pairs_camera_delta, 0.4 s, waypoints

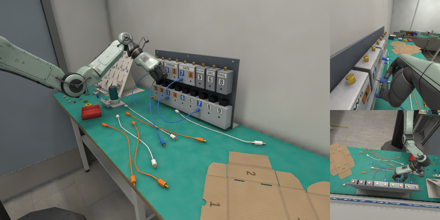R -12 -164 1017, 48 66 58, 52 33 -79, 1, tips 22 41 129, 24 68 131, 8 54 76, -14 51 68. Base. Camera 1194, -5 -91 -41

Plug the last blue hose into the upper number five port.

position x=+5 y=-3 z=+4 grip=-1 thumb thumb_x=+1 thumb_y=+5 thumb_z=-2 index index_x=+1 index_y=-5 index_z=-2 middle middle_x=+0 middle_y=+0 middle_z=-1 ring ring_x=+0 ring_y=+1 ring_z=-1 | base forward=+0 left=+0 turn_left=+0.0
